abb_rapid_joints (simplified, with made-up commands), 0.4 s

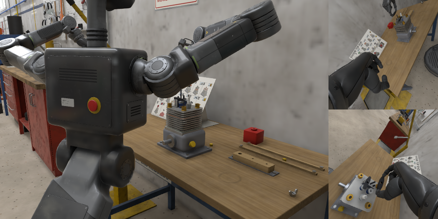R joints 140 49 -125 114 -55 45 167, 427 -126 1052, 0 1 -100, 46 89 0, 31, tips 15 15 125, 15 77 125, 6 45 63, -10 42 56, -22 42 51. L joints 138 76 -109 96 125 -83 -36, 411 363 1113, 0 0 -100, -50 87 0, 12, tips 17 -28 106, 17 -67 108, 6 -43 74, -10 -40 66, -21 -39 59. Torso joints 252. Base. Camera -688 -572 1233, 87 42 -24, 43 -90 -1
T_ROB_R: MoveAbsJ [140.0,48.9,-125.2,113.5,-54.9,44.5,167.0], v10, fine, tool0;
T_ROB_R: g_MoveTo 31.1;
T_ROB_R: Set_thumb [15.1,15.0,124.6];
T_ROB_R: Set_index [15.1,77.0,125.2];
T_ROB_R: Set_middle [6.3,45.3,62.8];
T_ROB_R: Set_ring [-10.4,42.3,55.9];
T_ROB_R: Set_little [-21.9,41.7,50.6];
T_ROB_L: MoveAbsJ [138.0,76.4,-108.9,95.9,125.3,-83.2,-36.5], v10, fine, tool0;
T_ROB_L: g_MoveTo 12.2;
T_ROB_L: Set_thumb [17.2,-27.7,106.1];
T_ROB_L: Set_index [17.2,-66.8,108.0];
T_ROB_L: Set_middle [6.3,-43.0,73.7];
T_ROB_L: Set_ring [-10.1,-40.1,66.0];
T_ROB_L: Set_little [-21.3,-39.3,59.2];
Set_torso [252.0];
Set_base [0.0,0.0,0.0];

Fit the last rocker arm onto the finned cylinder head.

T_ROB_R: MoveAbsJ [139.8,48.9,-125.6,114.0,-55.7,43.6,167.7], v20, fine, tool0;
T_ROB_R: g_MoveTo 16.1;
T_ROB_R: Set_thumb [16.6,27.6,123.0];
T_ROB_R: Set_index [16.0,66.2,123.5];
T_ROB_R: Set_middle [6.3,44.5,63.6];
T_ROB_R: Set_ring [-10.6,42.5,55.7];
T_ROB_R: Set_little [-21.5,41.7,50.5];
T_ROB_L: g_MoveTo 12.3;
T_ROB_L: Set_thumb [17.1,-27.6,106.1];
T_ROB_L: Set_index [17.5,-66.1,107.9];
T_ROB_L: Set_middle [6.3,-43.4,73.4];
T_ROB_L: Set_ring [-10.2,-40.6,65.3];
T_ROB_L: Set_little [-21.3,-39.7,58.9];
